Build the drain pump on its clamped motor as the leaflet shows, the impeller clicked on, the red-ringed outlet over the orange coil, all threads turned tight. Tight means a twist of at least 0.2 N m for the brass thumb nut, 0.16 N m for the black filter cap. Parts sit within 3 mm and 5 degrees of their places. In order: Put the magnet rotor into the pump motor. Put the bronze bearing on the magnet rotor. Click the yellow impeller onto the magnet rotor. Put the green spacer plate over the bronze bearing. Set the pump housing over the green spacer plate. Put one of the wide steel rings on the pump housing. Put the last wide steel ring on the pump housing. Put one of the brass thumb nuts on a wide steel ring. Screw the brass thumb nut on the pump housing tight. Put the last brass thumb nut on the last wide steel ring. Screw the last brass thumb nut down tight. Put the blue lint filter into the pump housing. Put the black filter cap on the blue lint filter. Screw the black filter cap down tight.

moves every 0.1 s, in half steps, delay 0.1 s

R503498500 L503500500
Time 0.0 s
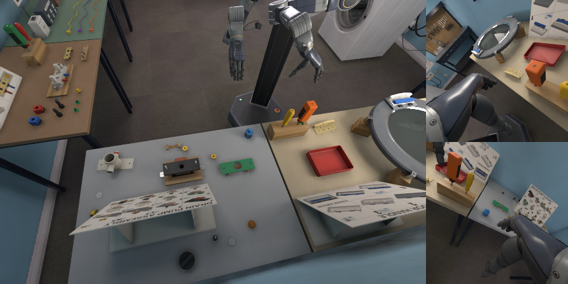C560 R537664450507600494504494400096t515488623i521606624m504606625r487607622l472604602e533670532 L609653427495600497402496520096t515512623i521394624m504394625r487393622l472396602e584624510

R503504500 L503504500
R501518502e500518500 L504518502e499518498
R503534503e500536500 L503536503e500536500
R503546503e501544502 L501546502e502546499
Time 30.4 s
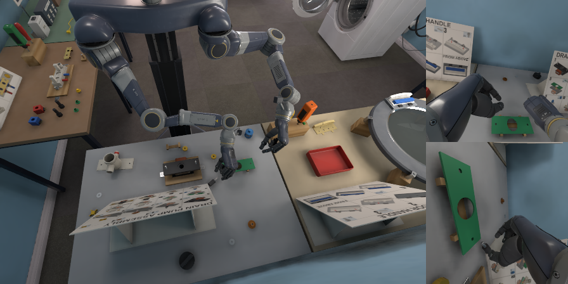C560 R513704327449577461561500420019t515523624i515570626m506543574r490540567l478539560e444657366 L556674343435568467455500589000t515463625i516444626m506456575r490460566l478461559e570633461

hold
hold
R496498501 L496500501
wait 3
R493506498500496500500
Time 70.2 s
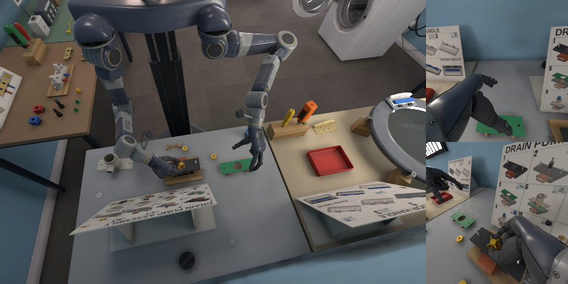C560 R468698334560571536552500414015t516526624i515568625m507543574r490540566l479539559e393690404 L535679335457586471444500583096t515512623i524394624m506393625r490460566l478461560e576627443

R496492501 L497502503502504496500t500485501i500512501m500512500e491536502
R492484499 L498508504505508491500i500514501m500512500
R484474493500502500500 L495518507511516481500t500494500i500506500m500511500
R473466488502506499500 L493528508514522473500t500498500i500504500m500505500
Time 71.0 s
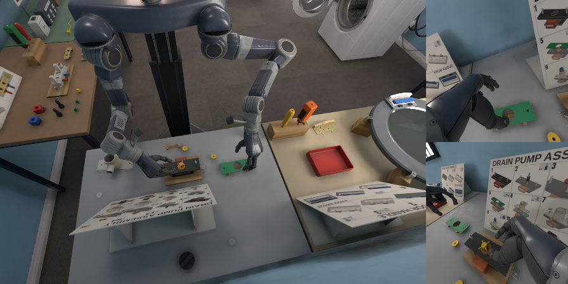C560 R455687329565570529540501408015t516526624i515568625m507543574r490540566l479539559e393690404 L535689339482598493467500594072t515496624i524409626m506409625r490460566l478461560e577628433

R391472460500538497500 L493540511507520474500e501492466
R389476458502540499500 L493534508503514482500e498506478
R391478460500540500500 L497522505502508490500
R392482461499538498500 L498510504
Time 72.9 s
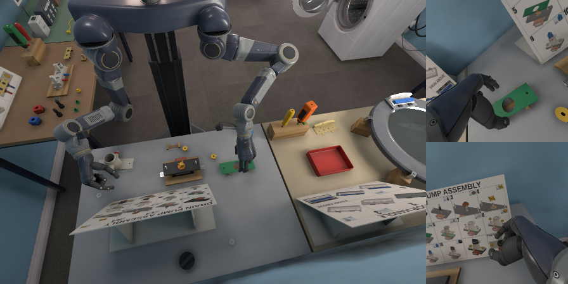C560 R409679309572568487482500402015t516526624i515568625m507543574r490540566l479539559e390690404 L534699341500600500481500598072t515496624i524410626m506409625r490460566l478461560e577629428

L498520501
L498536501
L498548501499498498500
L498544501e492530496
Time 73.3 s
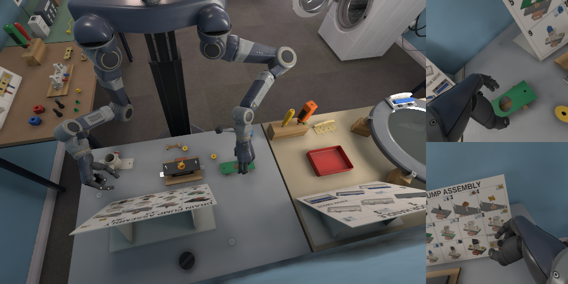C560 R409679309572568487482500402015t516526624i515568625m507543574r490540566l479539559e390690404 L534705341500600500481500598072t515496624i524410626m506409625r490460566l478461560e576633428

L498530501
L498516501
L497506503
hold
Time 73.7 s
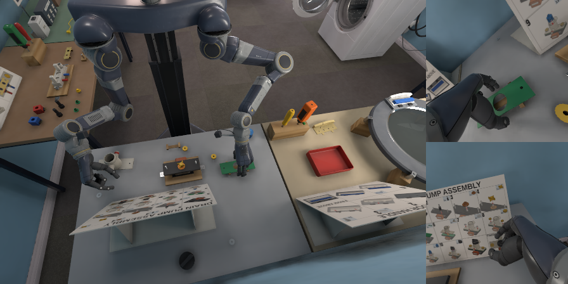C560 R409679309572568487482500402015t516526624i515568625m507543574r490540566l479539559e390690404 L534712341500600500480500598072t515496624i524410626m506409625r490460566l478461560e574638428

L500500503
Lt500495500i500503500m500504500
Lt500487500i500511500m500512500
Li500511500m500512500
Lt500495500i500511500m500510500
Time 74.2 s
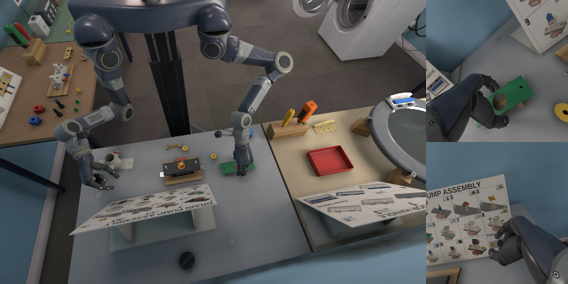C560 R409679309572568487482500402015t516526624i515568625m507543574r490540566l479539559e390690404 L534712341500600500480500598063t515492624i524413626m506414625r490460566l478461560e574638428

L498498501t500501500i500500499m500501500
Lt500495500i500501500m500502500r500500499
Lt501487499i500502500m500503499r500500497l501500497
Lt501484498i499506499m500505498
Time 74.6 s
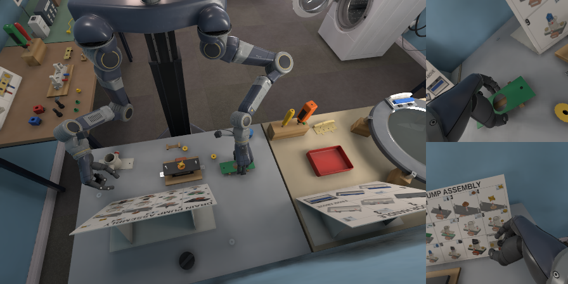C560 R409679309572568487482500402015t516526624i515568625m507543574r490540566l479539559e390690404 L534712341500600500480500598053t515488624i524419625m506420626r490460566l478461559e574638428

Li499507499m500506498r500500497
Lt500486498i499509499m500509498r500500497l501500497
hold
Lr500500497
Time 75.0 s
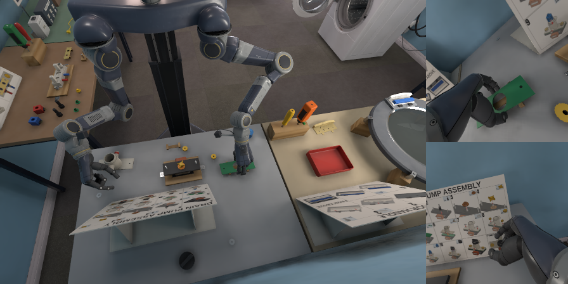C560 R409679309572568487482500402015t516526624i515568625m507543574r490540566l479539559e390690404 L534712341500600500480500598051t515486624i523420625m506420625r490460562l479461556e574638428

Lt501485498r500499497l500500498
L498498501
L498492501
L496482501m500507499r500499498l500499498
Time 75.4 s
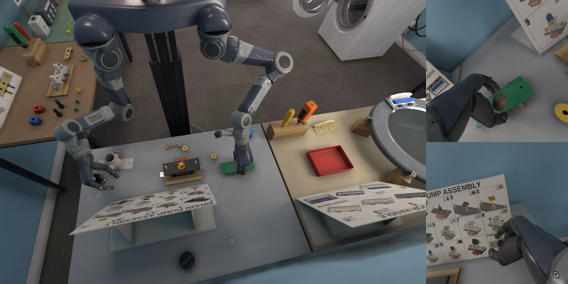C560 R409679309572568487482500402015t516526624i515568625m507543574r490540566l479539559e390690404 L534711341500600500480500598051t515486624i523420625m506420625r490459559l479461553e575638428

L482466499
L466448499
L446430497r500499499l500499499e503478462
L429420495500502500500e499472442
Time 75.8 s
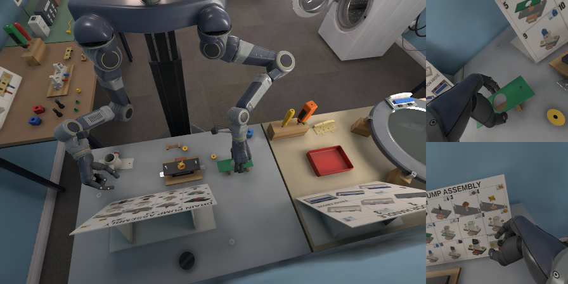C560 R409679309572568487482500402015t516526624i515568625m507543574r490540566l479539559e390690404 L529703340500600500480500598051t515486624i523420625m506420625r490458557l479460552e575636426

L414422495e490480423
L405430494e480486408
L397442493e465494392
L390456491e450500384
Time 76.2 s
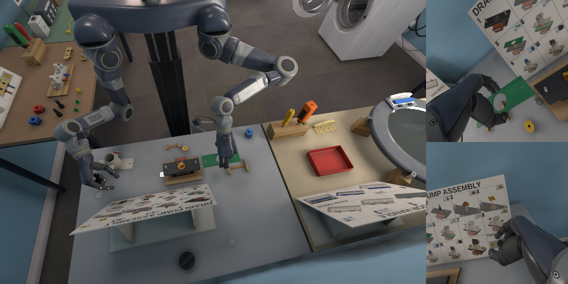C560 R409679309572568487482500402015t516526624i515568625m507543574r490540566l479539559e390690404 L510687339500600500481500598051t515486624i523420625m506420625r490458556l478459551e573631410

L386472492e434506383
L386488492e421508389
L390506494500502500500e412514404
L398520495e415520422
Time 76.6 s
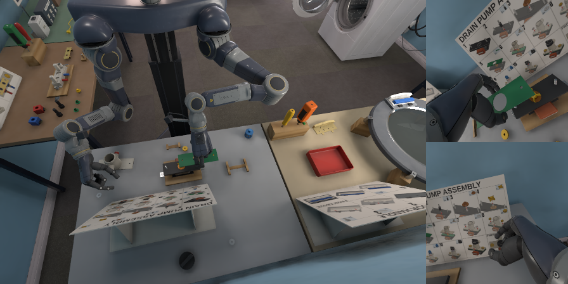C560 R409679309572568487482500402015t516526624i515568625m507543574r490540566l479539559e390690404 L485682337500600500481500598051t515486624i523420625m506420625r490458556l478459551e559632385

L419530495e429522447
L445530498
L472522500
L491512502
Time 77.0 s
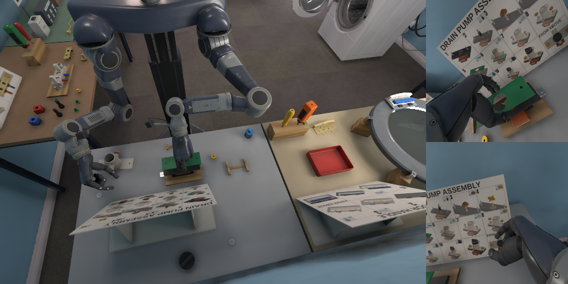C560 R409679309572568487482500402015t516526624i515568625m507543574r490540566l479539559e390690404 L469689335500600500481500598051t515486624i523420625m506420625r490458556l478459551e542637372

L498504501
L501502502
hold
hold
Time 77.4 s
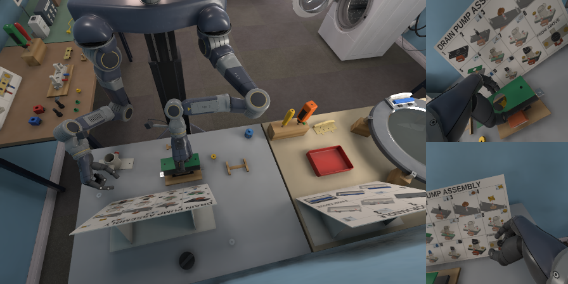C560 R409679309572568487482500402015t516526624i515568625m507543574r490540566l479539559e390690404 L469690335500600500481500598051t515486624i523420625m506420625r490458556l478459551e542638372

hold
L500504503
L498510501
L500516500498498501500
L501516502
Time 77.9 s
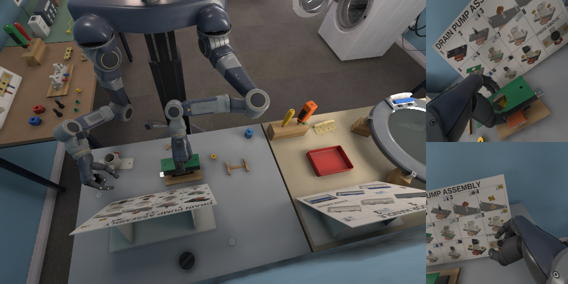C560 R409679309572568487482500402015t516526624i515568625m507543574r490540566l479539559e390690404 L469691335500600500481500598051t515486624i523420625m506420625r490458556l478459551e542638372

L501514502
L501510502
L501508502
hold
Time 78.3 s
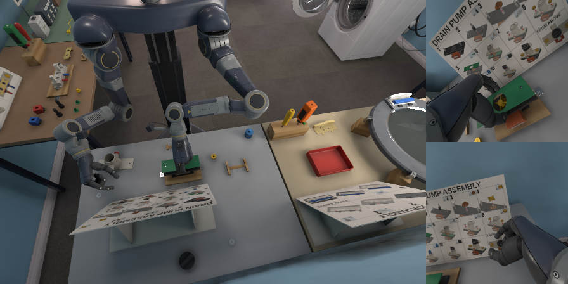C560 R409679309572568487482500402015t516526624i515568625m507543574r490540566l479539559e390690404 L469694335500600499481501598051t515486624i523420625m506420625r490458556l478459551e542640373

hold
L500500503
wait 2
L501504502
L501510502
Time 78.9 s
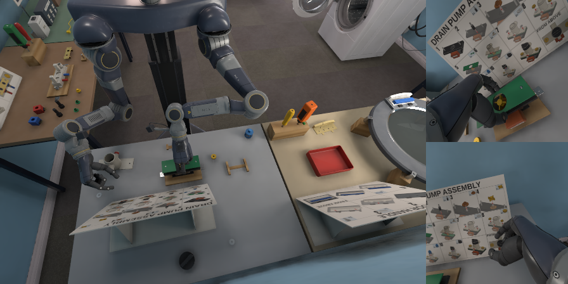C560 R409679309572568487482500402015t516526624i515568625m507543574r490540566l479539559e390690404 L469695335500600499481501598051t515486624i523420625m506420625r490458556l478459551e542641373

L501520502e500502500
L500524503
L498518501
L501512502t500489499i500506500m500506499l500499500
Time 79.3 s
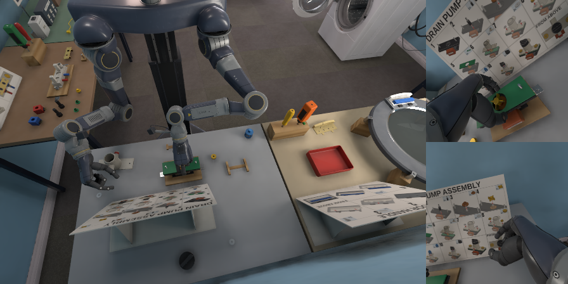C560 R409679309572568487482500402015t516526624i515568625m507543574r490540566l479539559e390690404 L469699335500600499481501598051t515486624i523420625m506420625r490458556l478459551e542642373

Lt500496500i500502500m500502500l500499500
Lt500501500i500499500m500499500l500501500
Lt500502500i500498500m500498500l500501500
Lt500503500i500497500m500497500
L500500503t500504500i500496500m500496500
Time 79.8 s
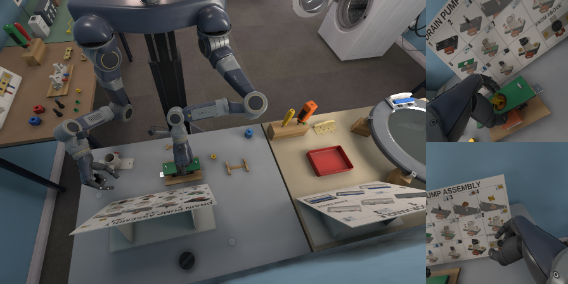C560 R409679309572568487482500402015t516526624i515568625m507543574r490540566l479539559e390690404 L469701335500600499481500598056t515489624i524418625m506418625r490458556l478459551e542642374

Lt500505500i500495500m500495500r500501502l500500503
Lm500496500r500502506l501501503
Lr500500505l501501506
Li500499500r500501503l501500504
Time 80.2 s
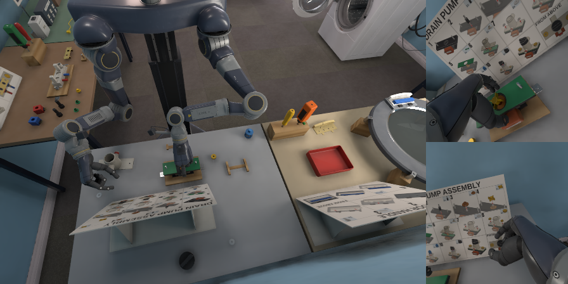C560 R409679309572568487482500402015t516526624i515568625m507543574r490540566l479539559e390690404 L469701335500600499481501598065t515493624i524413625m506413625r490459560l478460554e542643374

Lr500500502l500500503
Lr500500502l500500502
Lr500500502
Lr500500502
Ll500500501
Lr500500502
Rt499496501i500505502m499500505
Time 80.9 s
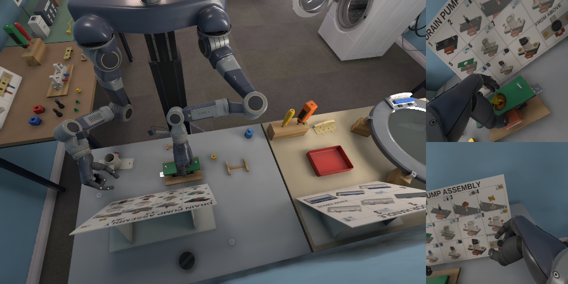C560 R409679309572568487482500402015t516526624i515568625m507543574r490540566l479539559e390690404 L469701335500600499481501598066t515494624i524413625m506413625r490459565l478460559e542643374

Rt499485502i500517502m498505523 Lr500501501l501501501
Rt499472501i506529501m497528544
Rt500469498i506528498m500552543
Rt501476497i504518498m502552527
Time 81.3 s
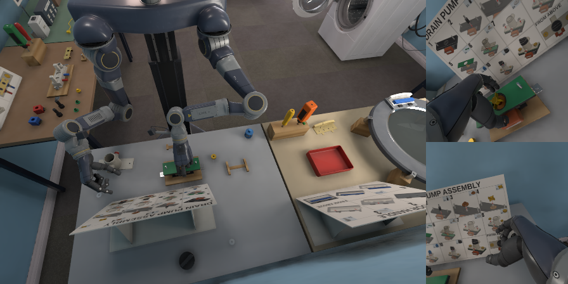C560 R409679309572568487482500402053t515506626i518592627m505556610r490540566l479539559e390690404 L469701335500600499481501598066t515494624i524413625m506413625r490460566l479461560e542643374

Ri504510497m501537507
Rm501518501
hold
Rt500503501i501498500m500494500
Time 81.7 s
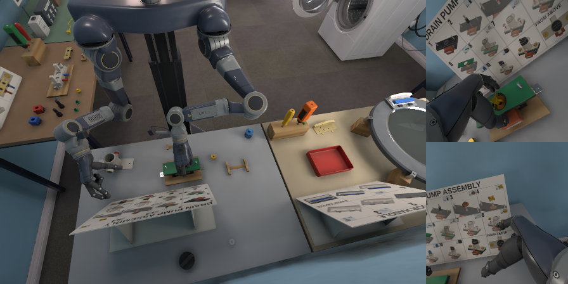C560 R409679309572568487482500402096t515488623i523602625m506605626r490540566l479539559e390690404 L469701335500600499481501598066t515494624i524413625m506413625r490460566l479461560e542643374

R499498506501494502500t500512502i501490500m500489500 L501494502
R496498508501486504500t500514501m500489499 L501486502
R490496513500476510500m500496500 L501474502501500502500
R488494520500466516500t499502499i500500499m500496500 L507464502500498503500
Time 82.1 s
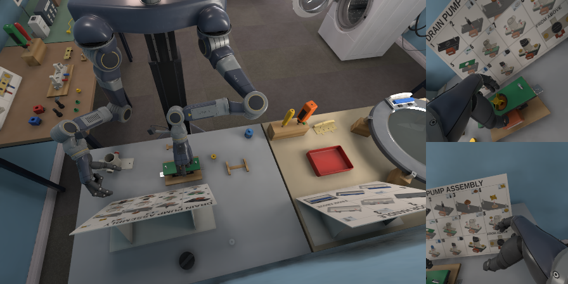C560 R409679310571570493490500401078t516500625i524592626m506594625r490540566l479539559e388690402 L469699335499600499481500598066t515494624i524413625m506413625r490460566l479461560e542642374

R484494525501456520500t499502500i499500500 L527458502498496507500e531482516
R483494529498448522500t499500500i500499500 L548456502497492512500e557482536
R484494531495446522500t500501500i500499500 L575458504496488521500e582490570
R485496533492446522500 L596462505493486526500e597498604
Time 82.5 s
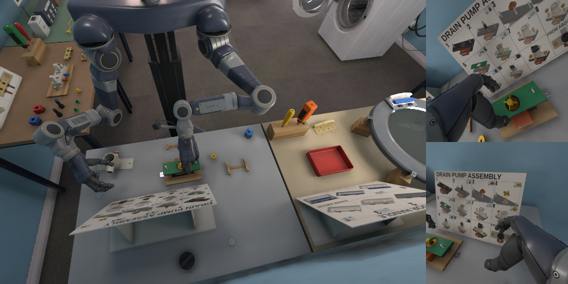C560 R404679316558580514524500403074t515502624i524591626m506592625r490540566l479539559e380686395 L476690335492600498476500597066t515494624i524413625m506413625r490460566l479461560e549639377

R485498533491446520500 L609468505490484529500e594504633
R485500533489448522500 L612474505491482530500e577508646
R484502531488448520500e453474489 L613478504489480532500e558508656
R484504534485446517500e439470500 L613480504488480530500e537506655
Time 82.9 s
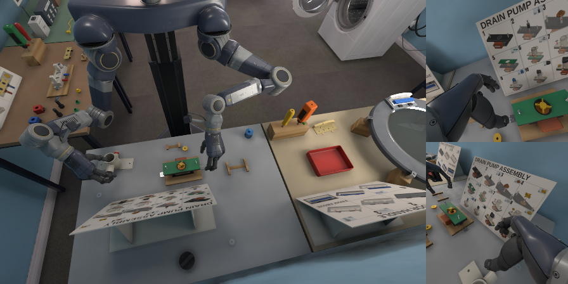C560 R400679324535590527560500420074t515503624i524591626m506592625r490540566l479539559e372682389 L499683335471595489464500593066t515494624i524413625m506413625r490460566l479461560e569639405

R482506535484446515500e435468509 L615484505487480528500e518506647
R482506535483448514500e436466513 L612488505484480528500e502502634
R482506535480448511500e440462518 L603494504484482525500
R482508535479446509500e441460522 L588496504488486523500
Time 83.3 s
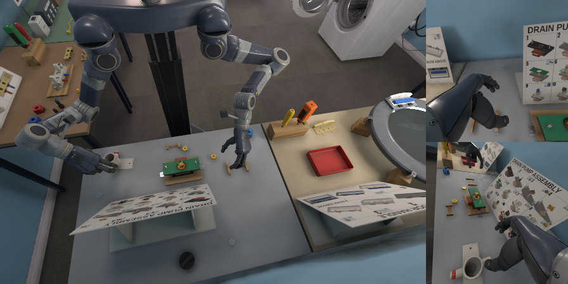C560 R395681332512597523590500455074t515503624i524591626m506592625r490540566l479539559e355673392 L525679335453583472449500586066t515494624i524413625m506413625r490460566l479461560e573640442

R480510536478448508500e443458525 L562498504491490515500
R480512536478448505500e447458530 L538498503493494508500
R479516535478450502500e455460531 L517498502497496505500
R482518532480454501500e463464530
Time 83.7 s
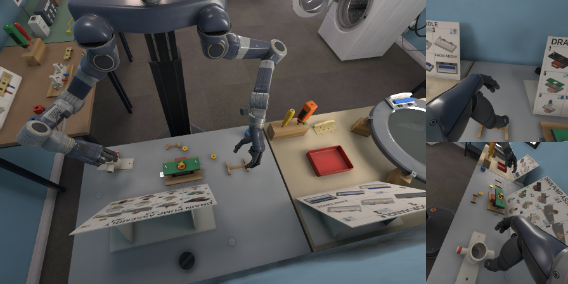C560 R391683338501599511599500489074t515503624i524591626m506592625r490540566l479539559e346666397 L535679335448578466445500584066t515494624i524413625m506413625r490460566l479461560e572639449

R486520527484464500500e473472524
R489520519490474500500e489490519
R493516511494486499500e500502510
R498510504
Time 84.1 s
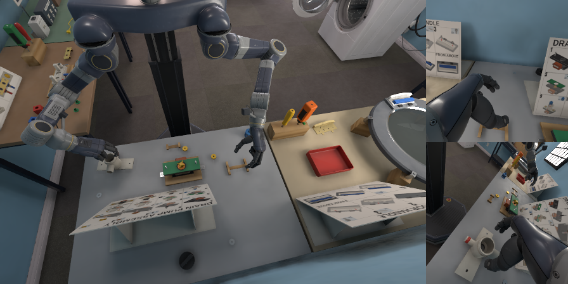C560 R388688342499600501599501514074t515503624i524591626m506592625r490540566l479539559e341661402 L535679335447577465445500583066t515494624i524413625m506413625r490460566l479461560e572639450

R500506503
R500502503500500500500
R498500501
hold
hold
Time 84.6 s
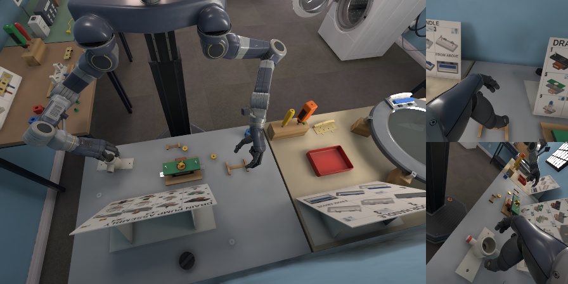C560 R388689343500600500599500515074t515503624i524591626m506592625r490540566l479539559e341662403 L535679335447577465445500583066t515494624i524413625m506413625r490460566l479461560e572639450

R501508502
R503518503
R503530503
R503540503499500498500
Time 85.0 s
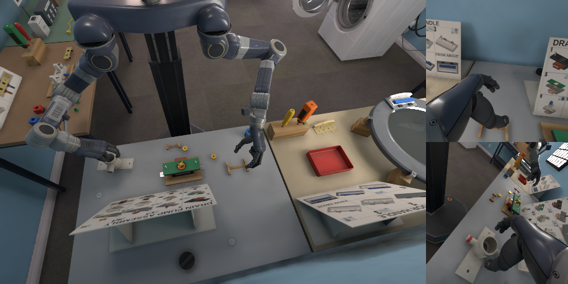C560 R389693343500600500599500514074t515503624i524591626m506592625r490540566l479539559e342664404 L535679335447577465445500583066t515494624i524413625m506413625r490460566l479461560e572639450

R501542502
R500536503
R500524503
R501512502
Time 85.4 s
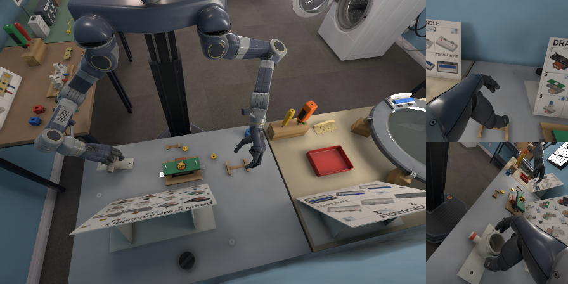C560 R389700343500600500599500514074t515503624i524591626m506592625r490540566l479539559e345666406 L535679335447577465445500583066t515494624i524413625m506413625r490460566l479461560e572639450

R498504501
hold
hold
Rt500504500i500497500m500496500
Rt500512500i500489500m500488500
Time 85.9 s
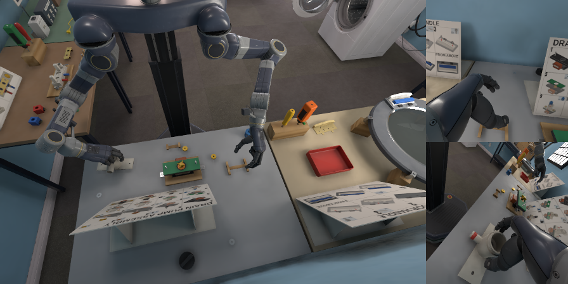C560 R389702343500600500599500514073t515503624i524590626m506591625r490540566l479539559e345667407 L535679335447577465445500583066t515494624i524413625m506413625r490460566l479461560e572639450

Rt500512500i500489500m500488500
Rt500511500i500489500m500488500
Rt500510500i500490500
Rt500499500i500499500m500499500
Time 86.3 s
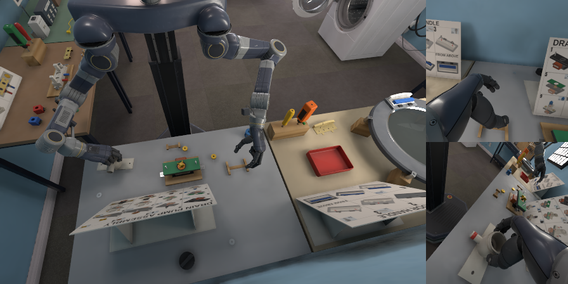C560 R389701343500600500599500514050t515513625i524578626m506578626r490540566l479539559e345667407 L535679335447577465445500583066t515494624i524413625m506413625r490460566l479461560e572639450

Rt501510499i499496499m500496498r500500499l500500499
Rt502521496i499491498m500491497r500500497l500500497
Rt502529493i499487497m500487496
Rt502528494i499487498r500500497
Rt502529493i499484497m500484496r500500497l501501498
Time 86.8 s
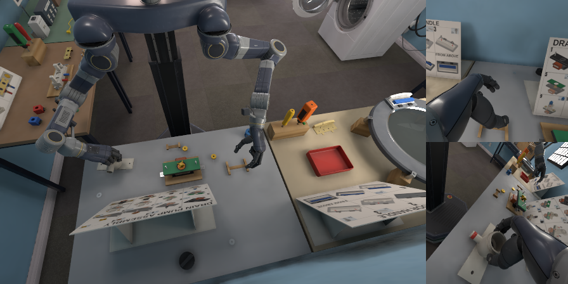C560 R389702343500600500599500514048t515515624i524578625m506578625r490540564l479540557e345667407 L535679335447577465445500583066t515494624i524413625m506413625r490460566l479461560e572639450

Rl501501498
Rr500500497l501501498
R501498502r500501497l500500498
R501492502
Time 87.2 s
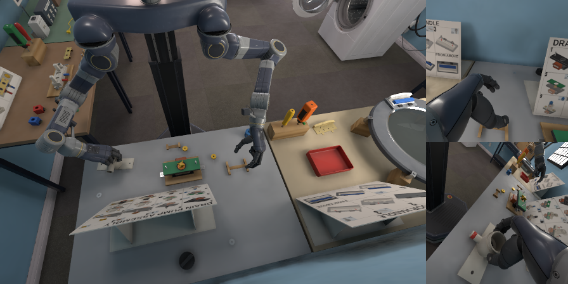C560 R389702343500600500599500514048t515515624i525578625m506578625r490540560l479541554e345667407 L535679335447577465445500583066t515494624i524413625m506413625r490460566l479461560e572639450

R506484501r500501497l500500498e491490492
R518466501500498500500
R536448500
R557434495500498500500r500501499l500501499
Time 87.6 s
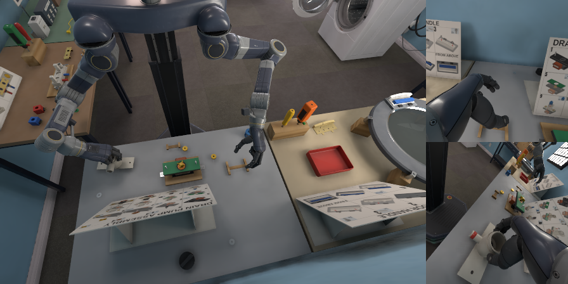C560 R391698343500600500599500515048t515515624i525578625m506578625r490541557l479541552e344665405 L535679335447577465445500583066t515494624i524413625m506413625r490460566l479461560e572639450

R575424494500496500500
R587422494500494500500e499470419
R596428492500494500500r499501499e507466410
R603438491499496498500e520468404
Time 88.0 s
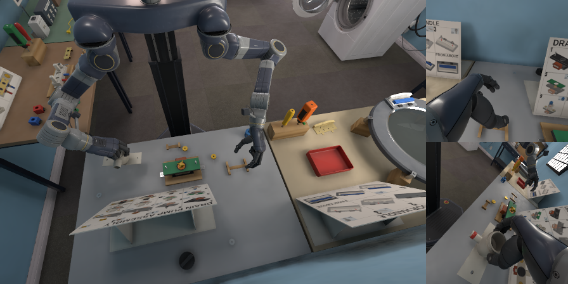C560 R409680341500600500598500519048t515515624i525578625m506578625r490542556l478542551e344659386 L535679335447578465445500583066t515494624i524413625m506413625r490460566l479461560e572639450

R609446492499496498500e532468402
R612456492499494498500e548468400
R615466493502494499500e557468405
R616480491500494497500e566472413
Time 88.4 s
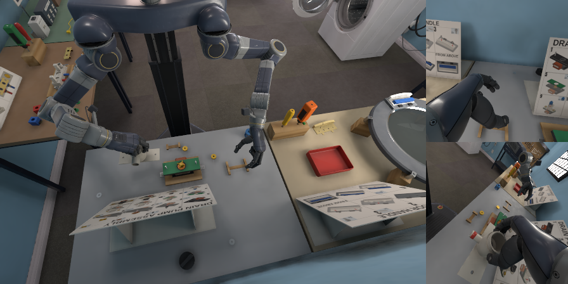C560 R430670339499600500598501522048t515515624i525578625m506578625r490543556l478542551e350653369 L535679335447578465445500583066t515494624i524413625m506413625r490460566l479461560e572639450

R615494490499494498500e575478424
R612510489499494498500e579488439
R603524491499496498500e576494454
R579530493499496498500e560502470
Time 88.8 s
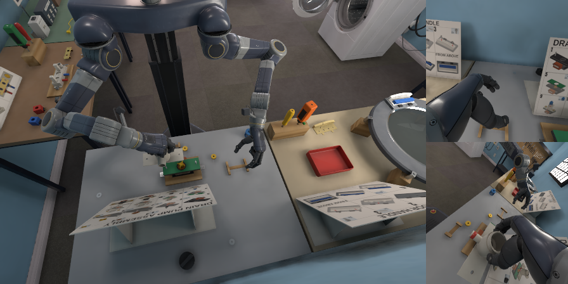C560 R455669336500600501596500527048t515515624i525578625m506578625r490543556l478542551e366648352 L535679335447577465445500583066t515494624i524413625m506413625r490460566l479461560e572639450

R555530495e543506483
R526522497
R506514501
R498506501
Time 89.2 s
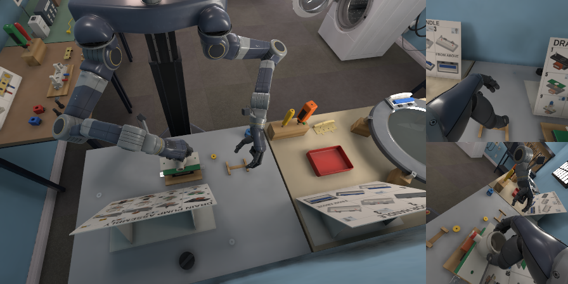C560 R469675335500600501596500529048t515515624i525578625m506578625r490543556l478542551e376648348 L535679335447577465445500583066t515494624i524413625m506413625r490460566l479461560e572639450

R497502500
hold
hold
hold
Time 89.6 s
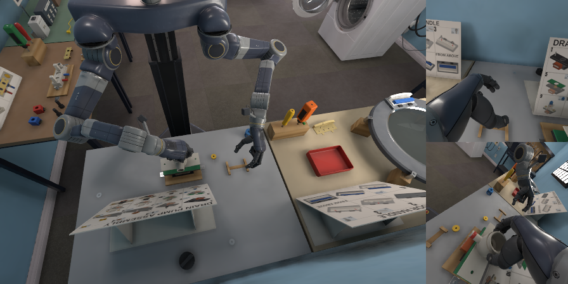C560 R469676335500600500596500529048t515515624i525578625m506578625r490543556l478542551e376649348 L535679335447577465445500583066t515494624i524413625m506413625r490460566l479461560e572639450

hold
hold
hold
R497498503
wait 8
R497506503498500501500
R498512504
R500516503497500500500
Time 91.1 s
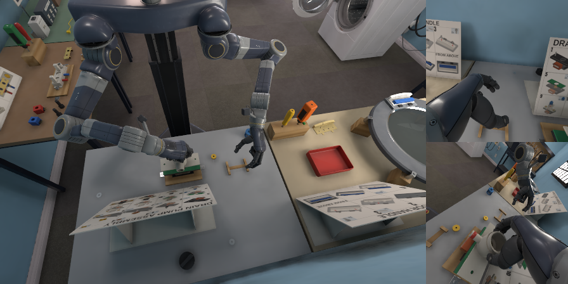C560 R469677335500600500596500529048t515515624i525578625m506578625r490543556l478542551e376650348 L535679335447577465445500583066t515494624i524413625m506413625r490460566l479461560e572639450

R500518503
R498516504
R497512503
R498508501
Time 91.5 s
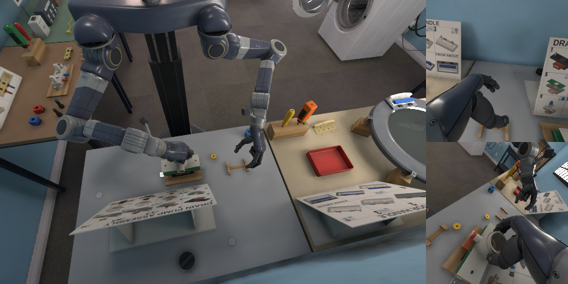C560 R469680335500600499596501529048t515515624i525578625m506578625r490543556l478542551e375652349 L535679335447577465445500583066t515494624i524413625m506413625r490460566l479461560e572639450

R498504501
hold
hold
hold
R498504501
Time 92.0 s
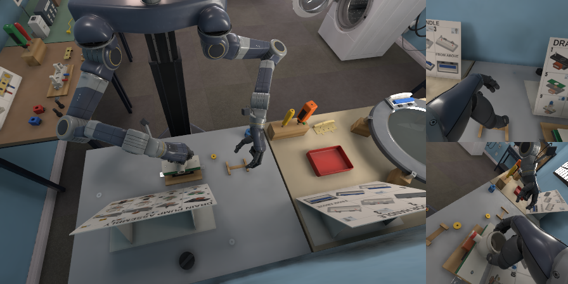C560 R469682335500600499596500529048t515515624i525578625m506578625r490543556l478542551e375652350 L535679335447577465445500583066t515494624i524413625m506413625r490460566l479461560e572639450

R498510501
R497516503t503529493i497484498r500501500
R497518503
R498514501
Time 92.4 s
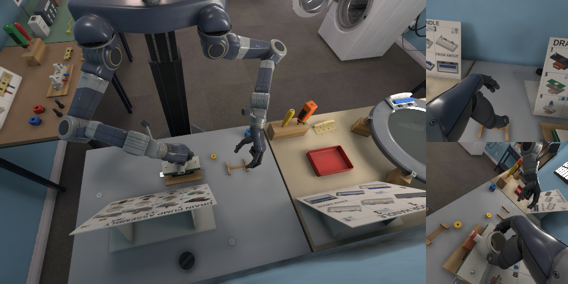C560 R469685335500600499596500529048t516515624i524578625m506578625r490543556l478542551e375654351 L535679335447577465445500583066t515494624i524413625m506413625r490460566l479461560e572639450

R498508501t502523496i499488498m500489498
Rt501508499i500496499m500496499
Rt500499500i500501500m500501500
Rt500498500i500502500m500502500
Rt500497500i500503500m500503500
